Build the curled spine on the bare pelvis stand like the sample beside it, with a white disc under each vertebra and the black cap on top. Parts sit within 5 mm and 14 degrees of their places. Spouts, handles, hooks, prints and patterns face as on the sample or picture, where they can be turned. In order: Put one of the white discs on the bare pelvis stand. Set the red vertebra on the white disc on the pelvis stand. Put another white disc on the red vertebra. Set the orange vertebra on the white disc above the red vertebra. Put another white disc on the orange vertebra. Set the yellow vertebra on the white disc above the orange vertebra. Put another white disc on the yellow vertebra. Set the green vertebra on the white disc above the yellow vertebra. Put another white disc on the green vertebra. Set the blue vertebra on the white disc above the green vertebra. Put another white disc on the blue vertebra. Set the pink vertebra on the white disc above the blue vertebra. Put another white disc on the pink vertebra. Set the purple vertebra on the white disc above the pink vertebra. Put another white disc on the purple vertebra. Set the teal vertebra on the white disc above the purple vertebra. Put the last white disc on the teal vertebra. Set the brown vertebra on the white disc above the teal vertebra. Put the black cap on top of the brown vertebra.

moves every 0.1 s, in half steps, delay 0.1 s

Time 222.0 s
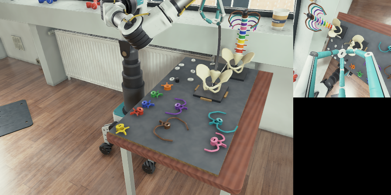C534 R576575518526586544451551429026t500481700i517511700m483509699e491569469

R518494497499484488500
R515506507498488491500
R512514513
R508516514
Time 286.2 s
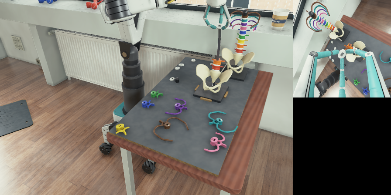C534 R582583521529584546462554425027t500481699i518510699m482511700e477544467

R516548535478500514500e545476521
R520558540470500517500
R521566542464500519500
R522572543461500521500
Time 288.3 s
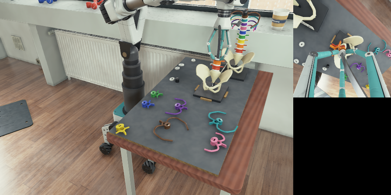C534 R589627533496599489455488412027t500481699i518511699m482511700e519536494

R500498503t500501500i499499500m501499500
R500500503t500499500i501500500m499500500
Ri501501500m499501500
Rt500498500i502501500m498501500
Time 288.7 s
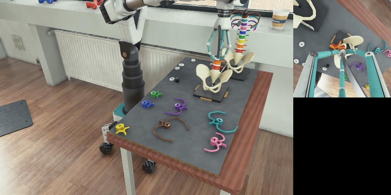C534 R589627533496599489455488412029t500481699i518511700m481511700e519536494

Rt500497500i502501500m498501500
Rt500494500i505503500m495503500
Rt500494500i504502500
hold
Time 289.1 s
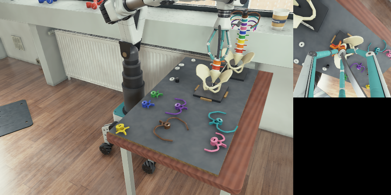C534 R589628533496599489455488412036t500476699i521513700m478513700e519536494

hold
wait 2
R498486504
R497472502
R491450502502502503500
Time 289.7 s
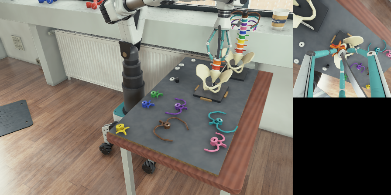C534 R589627533496599489455488412043t500472699i524514700m476514700e519536494

R480430497507502510500
R465412489512504516500
R449404478515506521500e463480477
R434412461515510521500e452480468
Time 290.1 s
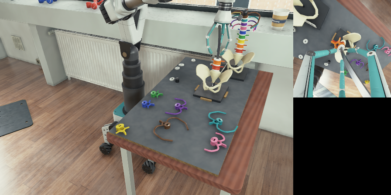C534 R586617533492599492454489412043t500472699i524514700m476514700e516533493

R424428447513514518500e438486456
R413454432509518516500e425496446
R403476422504522512500e413502439
R395498418499524508500e401508436
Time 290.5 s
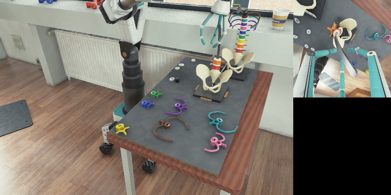C534 R573605525481598501449491415043t500472699i524514700m476514700e506530486

R392514420496526505500e395512438
R390528424492526503500
R391536426491526502500
R392542430490526500500
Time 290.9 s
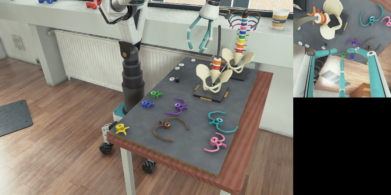C534 R555606511478598503437489423043t500472699i524514700m476514700e488531476

R392546430492526499500
R393550432490526497500e378540463
R393554432490524497500e379544470
R394556434490524497500e376548477
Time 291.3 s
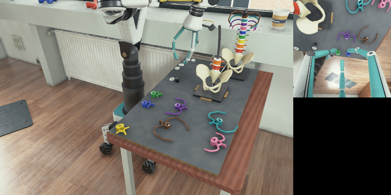C534 R537614498480598502426486434043t500472699i524514700m476514700e468537467

R396556435490524497500
R396558435490526497500
R396560435490526497500
R397560437490526497500
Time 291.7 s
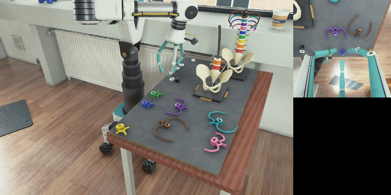C534 R519624486482598499417485447043t500472699i524514700m476514700e446546464

R397560437490526497500
R397560437490526497500
R395562438492524496500
R397562437492524496500
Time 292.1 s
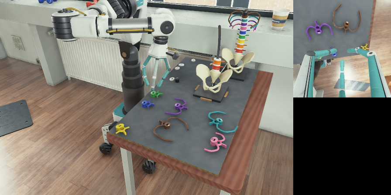C534 R502635475484599497409484461043t500472699i524514700m476514700e425561466

R395562438492524496500
R397562437490526497500e395572560
R398564438490526497500e401562565
R406562443492524496500e416554564
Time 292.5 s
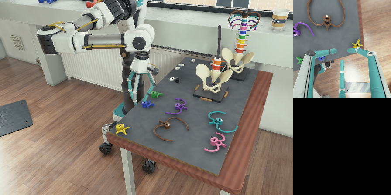C534 R484646463487599495404486475043t500472699i524514700m476514700e405576475

R416558450492520496500
R432552461493516498500
R449546471494512499500
R468536484
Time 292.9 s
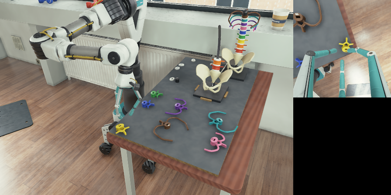C534 R469657454488599493401487489043t500472699i524514700m476514700e392584485

R484526492499504498500
R494514499
hold
hold
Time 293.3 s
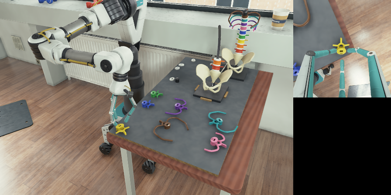C534 R465662451488599493401488492043t500472699i524514700m476514700e390585487

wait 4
R500496500
hold
hold
hold
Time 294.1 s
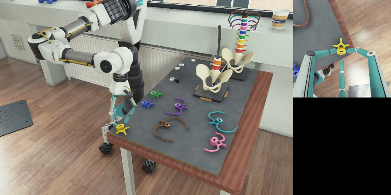C534 R465662451489599492401488492043t500472699i524514700m476514700e390585487

R500502503
R500508503
R498520501
R500528500e498506501
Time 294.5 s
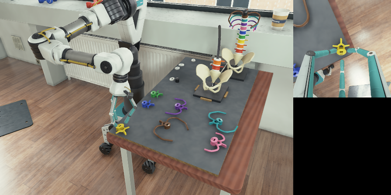C534 R465663451488599492401488492043t500472699i524514700m476514700e390585487

R500530500
R500526503
R500520503
R500512503
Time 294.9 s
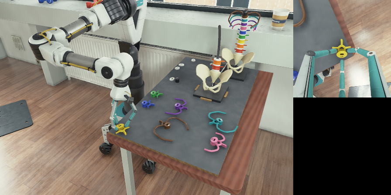C534 R465669451488599492401488492043t500472699i524514700m476514700e390585487

hold
R500500503
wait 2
Rt500505500i495498500m505497499
hold
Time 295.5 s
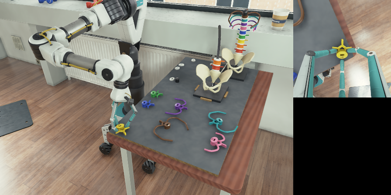C534 R465670451488599492401488492043t500472699i524514700m476514700e390585487

Rt500505500i496497500m505497500
Rt500505500i496497500m504498500
Rt500499500i500499500m504498500
Rt500501500i498499500m501499500
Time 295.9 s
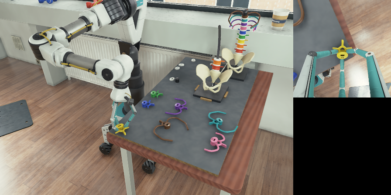C534 R465670451489599492401488492032t500478700i520512700m481511700e390585487

Rt500506498i493495497m506496498
Rt500511497i487493495m510494496
Rt500509498i489494497
Rt500508498i490494497m509495497
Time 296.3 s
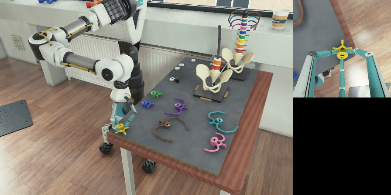C534 R465670451489599492401488492030t500479699i519511699m482510699e390585487

hold
hold
R500486503
R501474504
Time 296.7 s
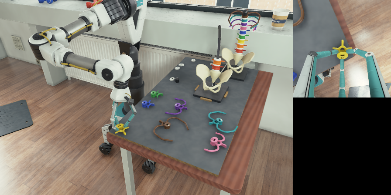C534 R465670451489599492401488492029t500479699i519511699m482510699e390585487

R508452507500496500500
R517432513502490499500e505500496
R539416523505480496500e515498487
R558408535510470493500
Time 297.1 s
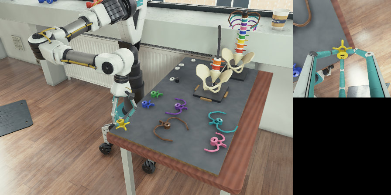C534 R467662452489599493401488489029t500479699i519511699m482510699e390585487

R575408544512462493500
R581410550514456492500
R584414550513454491500
R584418550513454488500
